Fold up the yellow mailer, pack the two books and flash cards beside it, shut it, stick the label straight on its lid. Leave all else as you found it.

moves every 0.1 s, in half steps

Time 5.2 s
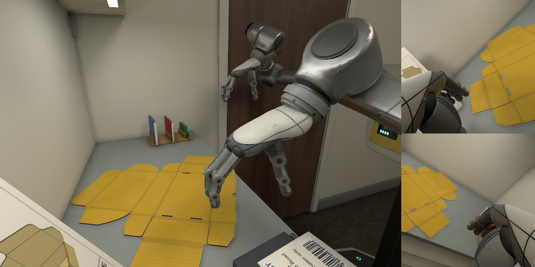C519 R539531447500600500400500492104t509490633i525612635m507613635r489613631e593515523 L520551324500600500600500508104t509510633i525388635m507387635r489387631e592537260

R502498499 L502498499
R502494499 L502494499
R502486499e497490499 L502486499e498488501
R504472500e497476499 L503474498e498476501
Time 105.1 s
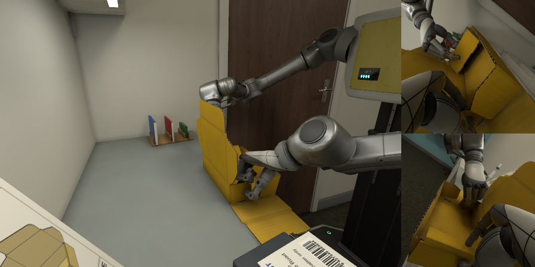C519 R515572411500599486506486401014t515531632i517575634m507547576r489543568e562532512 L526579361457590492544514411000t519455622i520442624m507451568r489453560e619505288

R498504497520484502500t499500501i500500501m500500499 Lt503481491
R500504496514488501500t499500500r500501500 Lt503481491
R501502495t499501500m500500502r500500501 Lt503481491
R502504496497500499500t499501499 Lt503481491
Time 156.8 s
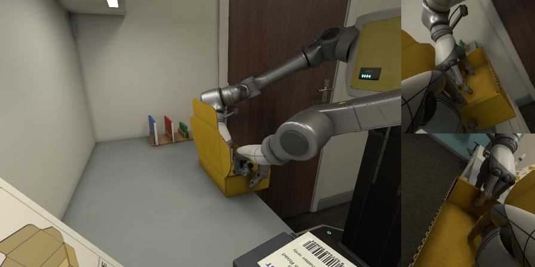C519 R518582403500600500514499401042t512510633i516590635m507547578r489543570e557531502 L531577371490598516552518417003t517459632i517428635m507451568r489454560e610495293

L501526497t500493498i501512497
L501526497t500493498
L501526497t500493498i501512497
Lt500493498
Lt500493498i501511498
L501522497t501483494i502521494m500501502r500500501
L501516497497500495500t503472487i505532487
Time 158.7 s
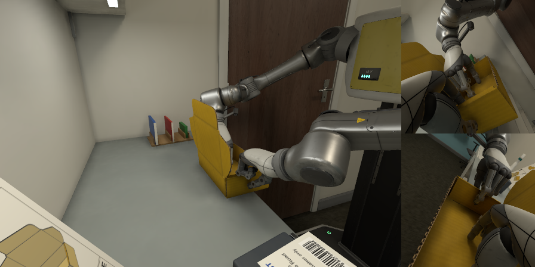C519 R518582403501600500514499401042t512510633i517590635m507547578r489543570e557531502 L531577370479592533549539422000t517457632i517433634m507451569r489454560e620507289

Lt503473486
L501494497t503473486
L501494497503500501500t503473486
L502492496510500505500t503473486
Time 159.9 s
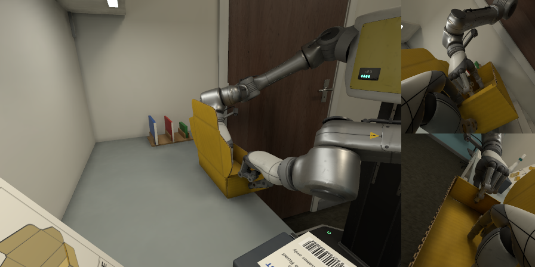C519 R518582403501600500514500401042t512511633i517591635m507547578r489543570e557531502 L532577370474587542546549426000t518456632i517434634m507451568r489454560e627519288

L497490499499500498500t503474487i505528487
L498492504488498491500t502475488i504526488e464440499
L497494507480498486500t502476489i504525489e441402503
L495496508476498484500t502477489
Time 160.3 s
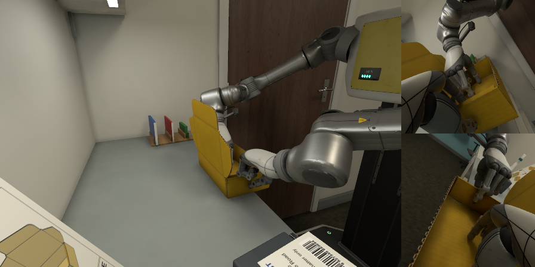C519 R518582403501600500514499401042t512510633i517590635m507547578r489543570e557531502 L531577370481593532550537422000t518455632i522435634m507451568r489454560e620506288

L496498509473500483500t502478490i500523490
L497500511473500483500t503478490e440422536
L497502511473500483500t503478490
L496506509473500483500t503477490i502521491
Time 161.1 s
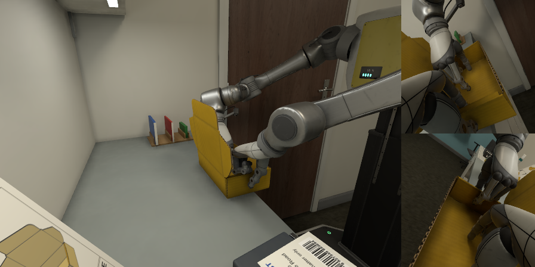C519 R518582403500600500515500401042t512510633i516590635m507547578r489543570e557530501 L531577371496600505554507416000t517458633i518438633m507451566r489454560e604485298

L500542504498500497500t502477490
L501542502t502476489
Lt502475489
Lt502475489
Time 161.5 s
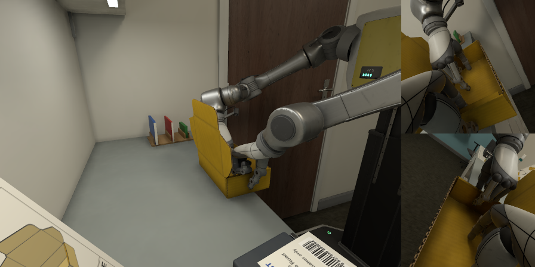C519 R518582403500600500514500401042t512510633i516590635m507547578r489543570e557530501 L531578371495600505554507416000t517460633i518440633m507451564r489454560e603486299

Lt502475490
L504532500501506502500t502476490i503515493
R500518504 L508522498504516510500t502477491i502514494
R501516506 L511512498508524516500t502478491
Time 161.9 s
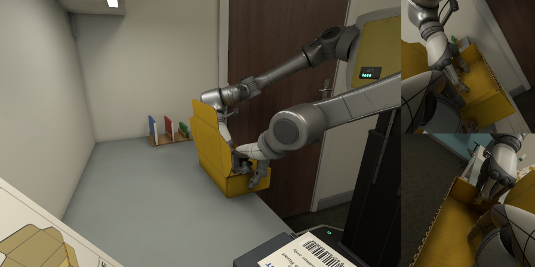C519 R518582403501600500514500401042t512510633i517591635m507547578r489543570e557530501 L531578371490599507547511412000t517459633i518439633m507451566r489454560e604486298

R501514506 L511504498507526519500t502479492i503514495
R492512495 L501500490505520516500t502480492
R480512479502502499500 L484500474502512508500t502482493
R473512467 L473500463t501484494i502518493
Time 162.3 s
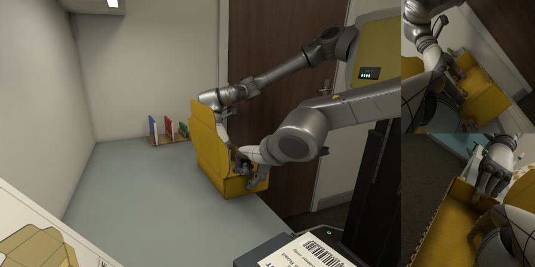C519 R516582400502600500514500401043t512510633i517590635m507547578r489543570e556530499 L529577367482598511534517408000t518456632i519436634m507451568r489454560e608492294

R468512463500502500500 L468502459502504499500t501485494i502518492
R468512463501504502500 L468502459t501485494
R470512462 L468502459500502500500t501485494
R470512462 L463500455498502501500t501486495e493520511
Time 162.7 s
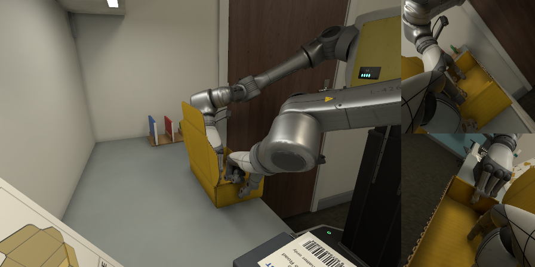C519 R509582392501600500512500401043t512509633i517590635m507547578r489543570e553529488 L522577359483598512532517407000t518456632i519436634m507451568r489454560e609498295

R468512463500504500500i499500501 L465500458t501486495i502519492e488518515
R477512474 L476500468500502500500t501486495e491514512
R491512489 L491502485t501486494
Rt500502501i500499500 Lt501486494
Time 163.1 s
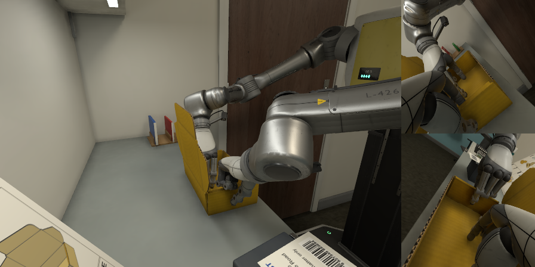C519 R505582386502600499510499401043t512509633i517589636m507547578r489543570e551528481 L518577354483598513531518407000t518456633i519436634m507451568r489454560e608501297

Rt500504501i500498500m500500498r500501498 Lt501486494
R499514503503500501500t500505501i500496500m500500497r500501497 Lt501486495
Rt500507500i500494500m500500497r500500497e505512490 Lt501487495
Rt500509500i500492500m500500497r500500497e516530483 Lt501487495
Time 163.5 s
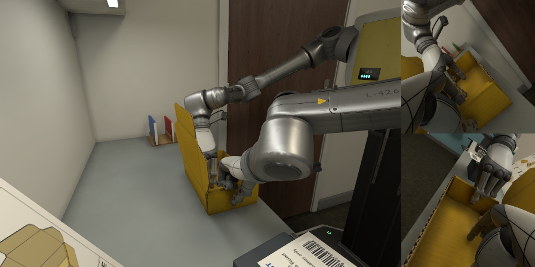C519 R505581386501600500511500401042t512510634i517589636m507547575r489544567e552528481 L518577354483598513531517407000t518456633i518436634m507451568r489454560e608501297

Rt500510499i500490499m500500497r500500497e523542476 Lt501486495
Rt500509499i500491499m500500497r500501497e525540475 Lt501486495
Rt500505500i500496500m500500497r500501497 Lt501486495
Rt500504500i500500501m500501497 Lt501487495
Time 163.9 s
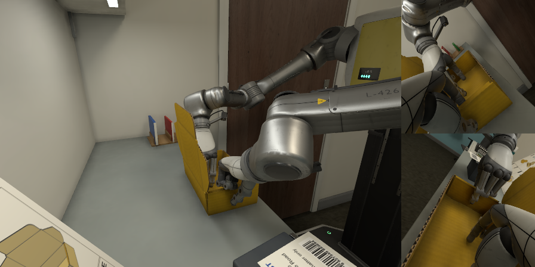C519 R505581387501600500510500401038t512512634i517585635m507547571r489545563e555534477 L518577354483598513531517407000t518456633i519436634m507451568r489454560e608501296

Rt500503500i500502500m500501499r500501500 Lt501487495
Rt500502500i500503500m500500502r500500502 Lt501487495
Rt500501500i500503500m500499504r500499503 Lt501487495
R504510502t500502500i500498500m500499504r500499503 Lt501487495i502519492
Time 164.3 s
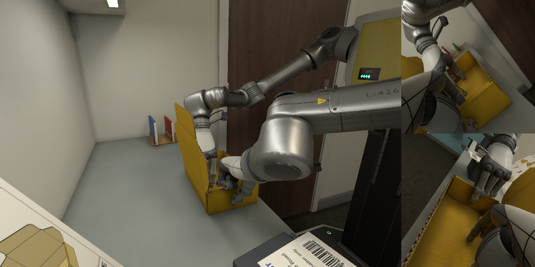C519 R505582387501600500510500401037t512513634i517586635m507547574r489544565e555534477 L518577354483598513531517407000t518456633i518436634m507451568r489454560e608501296

R507490503t500504500i500497500m500500501r500500501 L504506502t501487495
R507466503t500506500i500492500 L507512503500498500500t501487495
R505444501t500513499i501485499m500500498r500500499 L510516505t501486494
R507440503t500514498i501485498m500500497r500501497 L511520507t501486494
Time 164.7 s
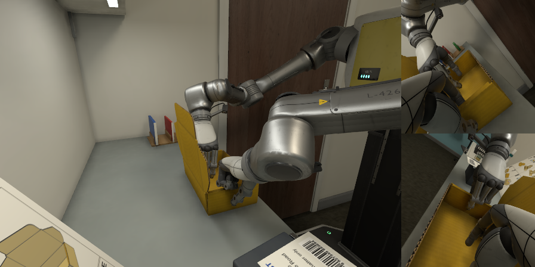C519 R506574387501600500510500401022t514522633i517574634m507547573r489545565e554533479 L518578354483598513532518407000t517457633i517437634m507451567r489454560e609500296

R510444508t499497501i499505501m500500507r500499506 L510522505t501486494
R510446513t499496501i499509501m500500507r500499506 Lt501483493i502515494
R511446514r500499506 Lt501483493
R510444513498502501500t501502500i499500500m500500502 Lt502483493i503515494
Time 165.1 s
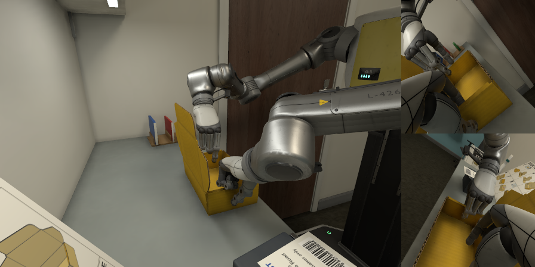C519 R508562389501600500510500401026t514521634i516580635m507547579r489544571e552529483 L518578354482598513532518407000t517457633i517437634m507451567r489454560e609501296

R508446514491518501500t500505499i500496500 Lt502483493
R506446517485534502500t500503500i500500501 Lt502483493
R507448519480542503500t500501500i501500500 L510520505t501483493
R507448519479544504500t500505499i500495499m500500499r500500499 Lt501483493
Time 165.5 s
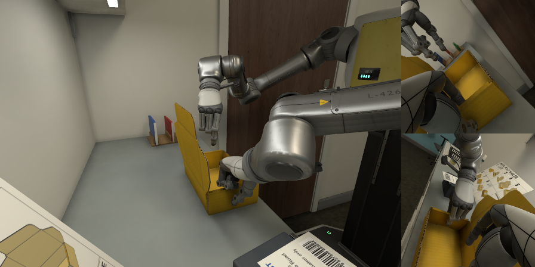C519 R509551392497599489486489402022t514524634i517578635m507547580r489544571e555531492 L518578354482598513532518407000t517457632i518437634m507451567r489454560e609501296

R505450516478546506500t500501500i500498500m499500500r500500501e530540526 Lt501483493
R500448512480546505500t500502500i500498500r500500501e528540511 Lt501483493
R493442504482546504500t500509499i501491499m500500498r500500498 Lt501483493
R484432496487546506500t499500500i500499500m500501500r500500499 Lt501483493
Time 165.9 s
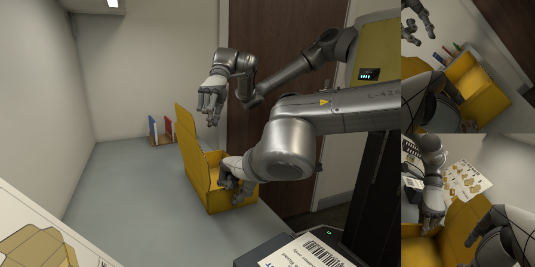C519 R508538394488597477455474415012t515531633i517571635m507547579r489544570e560539495 L518578354482598513532518407000t517457632i518437634m507451567r489454560e609501296

R471424487491548505500i499502500 Lt501483493
R461420479494548506500m500500502r500500501 Lt501483493
R456418473497548507500t499497500i499503500r500500501 Lt501483493
R454418472497550507500t500497500i500502500 Lt501483493
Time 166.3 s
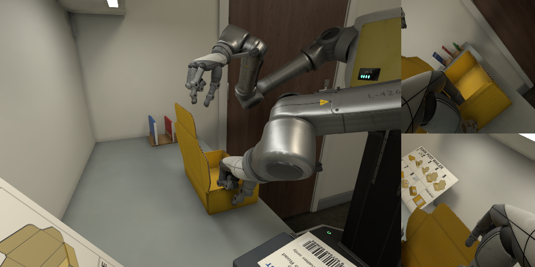C519 R499521390477595480429469436020t514525634i516576635m507547580r489544571e556535484 L518578354482598513532518407000t517457632i518437634m507451567r489454560e609501296

R454424472496550505500 Lt501483493
R453442470496546505500t500500501 Lt501483493
R454494467499528505500 Lt501483493
R457546468t500501500i500499500 Lt501483493
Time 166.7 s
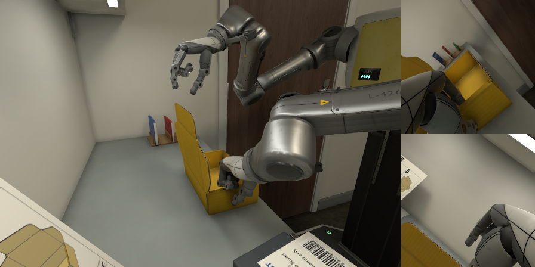C519 R489515384470594485416466457021t514525635i517577635m507547581r489544571e552528469 L518578354482598513532518407000t518457632i518437634m507451567r489454560e609501296

R471570480t501504500i500496500 Lt501483493
R490568492t501504500 Lt501483493
R499542498t500501500i500499500 Lt501483493
R500514500t500506499i500495499m500500499r500500499 Lt501483493
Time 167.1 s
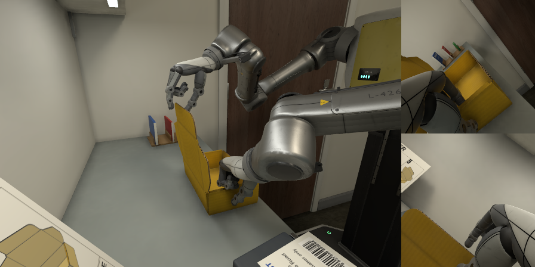C519 R486526382469594485416466457016t515528634i517574635m507547580r489544571e555533468 L518578354482598512532518407000t518457632i518437634m507451567r489454560e609501296

Rt500501500i499500500m500501500r500499500 Lt501483493
Rt500503500i500498500r500499500 Lt501483493
Rt501508498i501493499m500500498r500500498 Lt501483493
Rt500499500i500501500m500500501r500501500 Lt501483493
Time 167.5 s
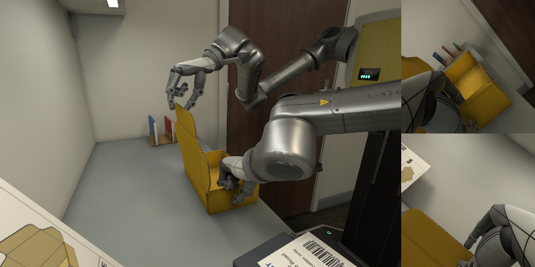C519 R486526382469594485416466457007t516534633i517569635m507547579r489543570e555534468 L518578354482598513532518407000t518457632i518437634m507451567r489454560e609501296

R500502500i499501500m500500501 Lt501483493
R499502503i499503501 Lt501483493
R499502503 Lt501483493
Lt501483493
Lt501483493
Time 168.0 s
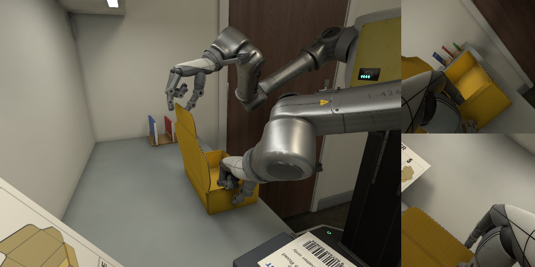C519 R486526382469594485416466457014t515529634i516572636m507547580r489544571e555534469 L518578354482598513532518407000t518457632i518437634m507451567r489454560e609501296

Lt501483493
Rt501504500i500496500 Lt501483493
Rt501505500i500494500 Lt501483493
Rt501505500 Lt501483493
Rt501504500i501494500 Lt501483493
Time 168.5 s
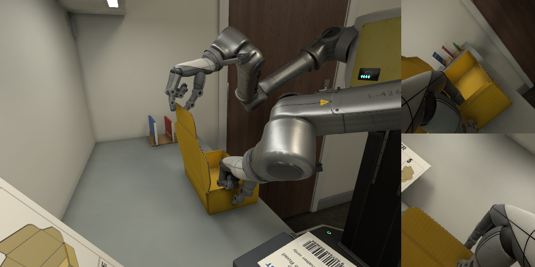C519 R486526382469594485416466457006t516534634i517567636m507547580r489544571e555534469 L518578354482598513532518407000t518457632i518437634m507451567r489454560e609501296

Rt501504500i501494500 Lt501483493
Ri501494500 Lt501483493
Rt501504500i501494500 Lt501483493
Rt501504500i501494500 Lt501483493
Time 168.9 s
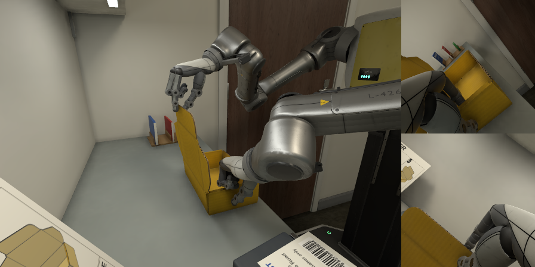C519 R486526382469594485416466457000t517539634i518560636m507547580r489544571e555534469 L518578354482598513532518407000t518457632i518437634m507451567r489454560e609501296

Ri500495499 Lt501483493
Rt500501500i500497499 Lt501483493
Rt501509497i502489496m500500498r500500499 Lt501483493
Rt501518493i503482492m500500496r500500497 Lt501483493
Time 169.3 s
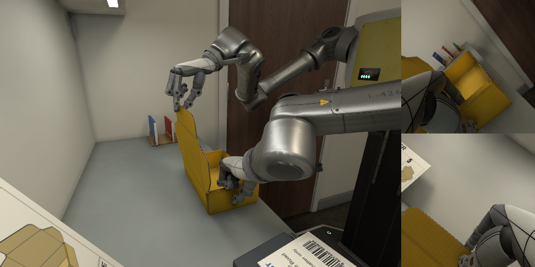C519 R486526382469594485416466457000t517540634i518557636m507547579r489544570e555534469 L518578354482598513532518407000t518457632i518437634m507451567r489454560e609501296

Rt502522491i504478490 Lt501483493
Rt502522491m500500497r500500497 Lt501483493
Rt502521491m500500497r500500497 Lt501483493
Rt502521492m500500497r500500497 Lt501483493
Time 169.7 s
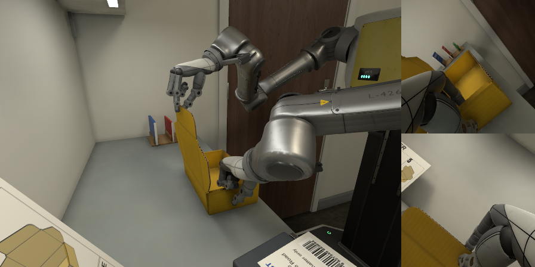C519 R486526382469594485416466457000t517541634i518556635m507547575r489544566e555534469 L518578354482598513532518407000t518457632i518437634m507451567r489454560e609501296

R505498504495500508500t502521492m500500497r500500497 Lt501483493
R516500511489500521500t502521492m500500497r500501497 Lt501483493
R521504515485500530500t502521491m500500497r500501497 Lt501483493
R517508513484498528500t502521491m500500497r500501497 Lt501483493
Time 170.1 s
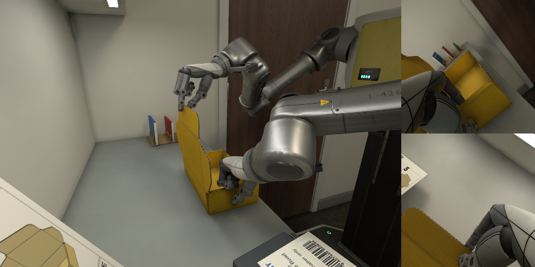C519 R489526383456587478423451460000t517542634i518556635m507547571r489545562e559540473 L518578354482598513532518407000t518457632i518437634m507450567r489454560e609501296

R511510510486500527500t502521492m500500497r500501498 Lt501483493
R510514508486500527500t501520492m500501497 Lt501483493
R510518508487500524500t501520492i504478490r500501499 Lt501483493
R511522510489500523500t501520492e540540520 Lt501483493
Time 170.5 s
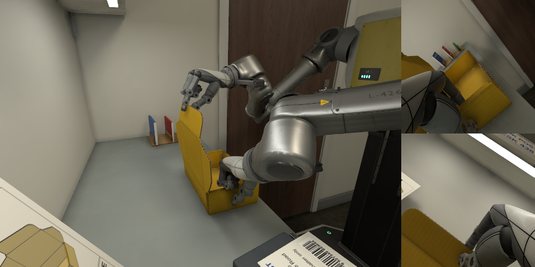C519 R491527384441575470433434466000t517543633i518557636m507548568r489546560e567550477 L518578354482598513532518407000t518457632i518437634m507450567r489454560e609501296

R510526508489500521500t501519493 Lt501483493
R510530508489500521500t501518493 Lt501483493
R510538508487500524500t501517493 Lt501483493
R510550508484500528500t501517493 Lt501483493
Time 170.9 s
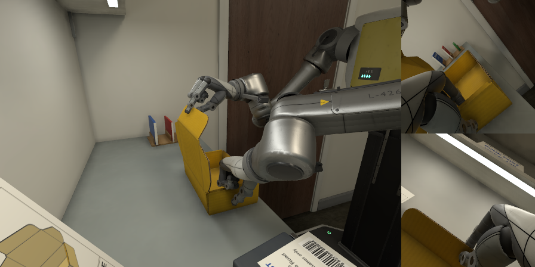C519 R494530385429560463446420473000t518546632i518559636m507549568r489546560e577559480 L518578354482598513532518407000t518457632i518437634m507450567r489454560e608501296

R500556504484500528500t501516494i504475489 Lt501483493
R486554499489500523500t501515494e562542471 Lt501483493
R475548494493500516500t501515493e530518480 Lt501483493
R473542493495500510500t501517493e510506482 Lt501483493
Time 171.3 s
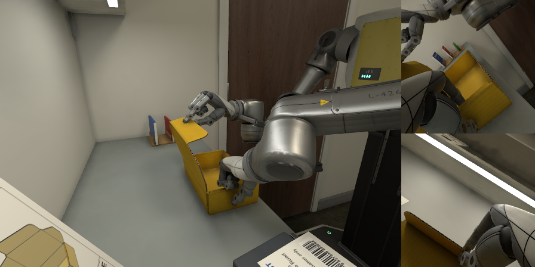C519 R491538384420545459460411479000t518544633i517559636m507548568r489546560e589567476 L518578354482598513532518407000t518457632i518437634m507450567r489454560e608501296

R476534496t502518492i505475489 Lt501483493
R487522498498500501500t502519492 Lt501483493
Rt502519491 Lt501483493
R497512502t502519491 Lt501483493
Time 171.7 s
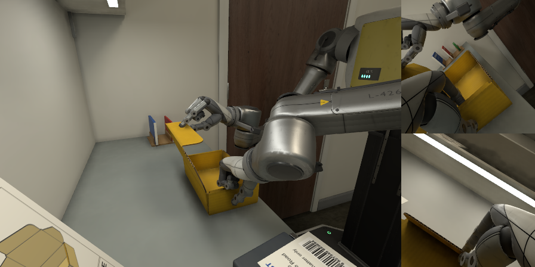C519 R489540383419542458463409481000t517544633i517559636m507548568r489546560e590568474 L518578354482598513532518407000t518457632i518437634m507450567r489454560e609501296

Rt502519491 Lt501483493
Rt502519491 Lt501483493
R499508503t501514494i503482493 Lt501483493
R509498506502500496500t500504499i501495499 Lt501483493
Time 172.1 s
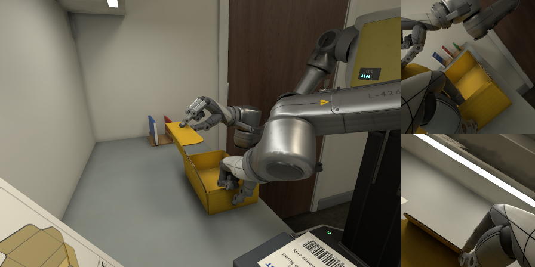C519 R489540383419542458463409481000t517543633i517559636m507548568r489546560e590568474 L518578354482598513532518407000t518457632i518437634m507450567r489454560e609501296

R523486511t500499500i500501500 Lt501483493
R547472520 Lt501483493
R559464532502502496500t500499500i500500499 Lt501483493
R539472560505508485500t500499500i500501500e492492559 Lt501483493
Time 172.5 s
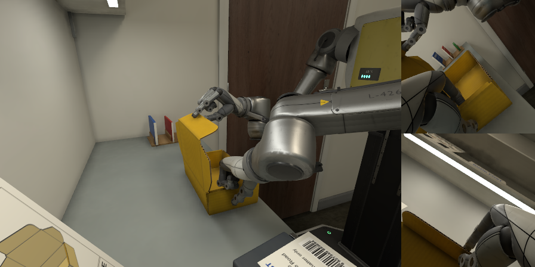C519 R499534389420545459460411480000t517542633i517561636m507549568r489546560e593569480 L518578354482598513532518407000t518457632i518437634m507450567r489454560e609501296

R509486584510514475500t499496500i499503500e470476570 Lt501483493
R493494591513518468500t499492501i499509499m500499505r500498504e462468565 Lt501483493
R483496588516518469500t498488501i499511498r500497507e460464553 Lt501483493
R467494581518516472500t498487501i499512498m500499508r500498508e450458545 Lt501483493
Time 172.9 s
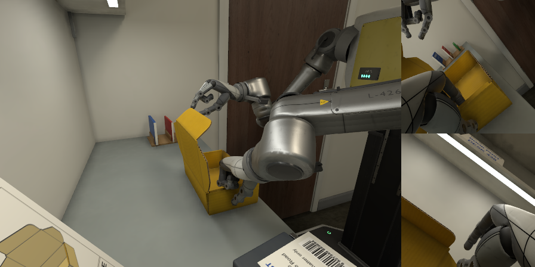C519 R497533408428564474440423477011t516532634i516571635m507547572r489544566e586564494 L518578354482598513532518407000t518457632i518437634m507450567r489454560e609501296

R448494576522516475500t498488500i500509500m500500505r500499506e442450535 Lt501483493
R430494569523516476500m500501504r500500504e436442525 Lt501483493
R418496562522516479500t499497500i500501501m500500502 Lt501483493
R414498562524516481500m500500502 Lt501483493
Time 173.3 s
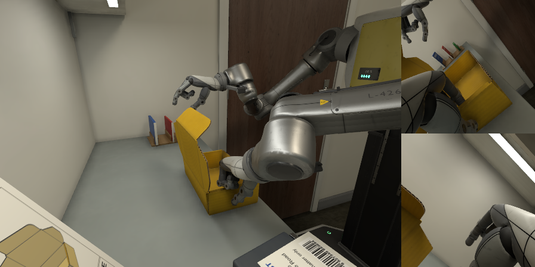C519 R482533423438578493426438474023t514523634i516578636m507547577r489543571e574552500 L518578354482598513532518407000t517457632i518437634m507450567r489454560e609501296

R418500564525512483500t500501500m500500502r500500501 Lt501483493
R426504571521508485500m500500502 Lt501483493
R435512577517506485500e471452534 Lt501483493
R443518584515502486500 Lt501483493
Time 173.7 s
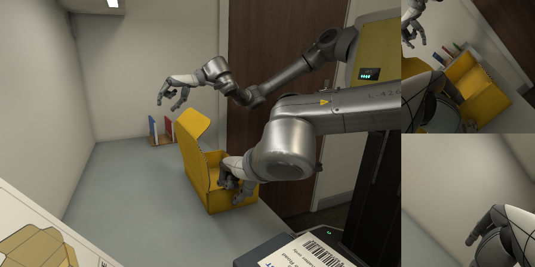C519 R466536440447585508418452470022t514524634i516578636m507547579r489543571e565541505 L518578354482598512532518407000t517457632i518437634m507451567r489454560e609501296

R448522588515500486500 Lt501483493
R451524589513500487500 Lt501483493
R451524589513500487500 Lt501483493
R453524588513500487500 Lt501483493
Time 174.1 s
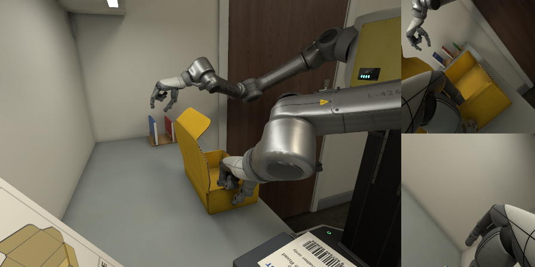C519 R456541459456588517413464465022t514524634i516578636m507547580r489543571e564533514 L518578354482598512532518407000t517457632i518437634m507451566r489454560e609501296

R453522588513500487500 Lt501483493
R453524588513500487500 Lt501483493
R457522580513500490500 Lt501483493
R474510546507500493500 Lt501483493
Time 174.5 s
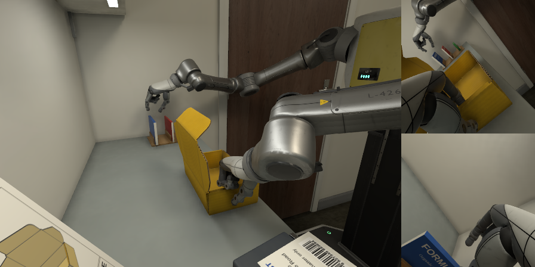C519 R446546477464590525411475462022t514524634i516578636m507547580r489543571e561526518 L518578354482598512532518407000t517457633i518437634m507451566r489454560e609501296

R493502516 Lt501483493
Lt501483493
Lt501483493
Lt501483493
Lt501483493
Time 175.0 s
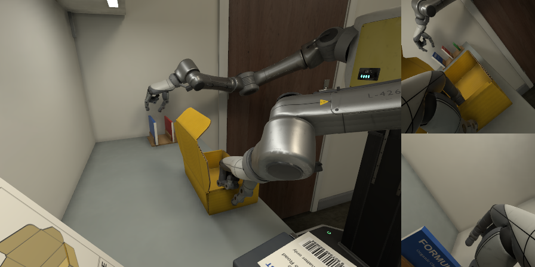C519 R446547478465590526411476462022t514524634i516578636m507547580r489543571e561525518 L518578354482598512532518407000t517457633i518437634m507451566r489454560e609501296

R501500495 Lt501483493
Lt501483493
Lt501483493
Lt501483493
Lt501483493
Ri500498500 Lt501483493
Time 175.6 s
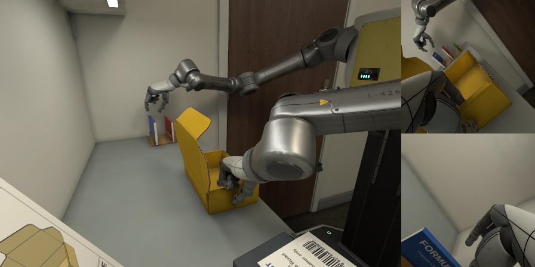C519 R446547477465590526411476462022t514524634i516578636m507547580r489543571e561525518 L518578354482598512532518407000t517457633i518437634m507451566r489454560e609501296

R494518494502502499500t500503500i500497500 Lt501483493
R481548488502502496500t500504500i500494499r500500499 Lt501483493
R480564486501502495500t500501500i500497500r500500499e487510463 Lt501483493
R490558492t500502500i500496500r500500501 Lt501483493
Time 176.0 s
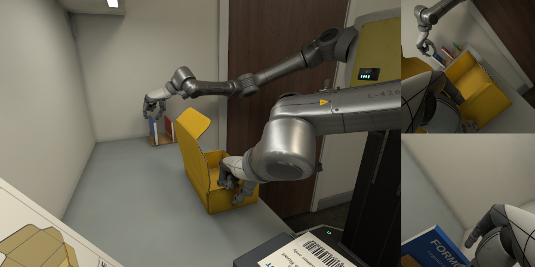C519 R443557476468591527409479463017t515526634i516573636m507547580r489543571e559527513 L518578354482598513532518407000t517457633i518437634m507451566r489454560e609501296

R501538497t500501500i500499500r500500501 Lt501483493
R504516500t501508499i501493498m500500499r500500499 Lt501483493
Rt500501500i500499500m500500501r500500499 Lt501483493
Ri500501500 Lt501483493
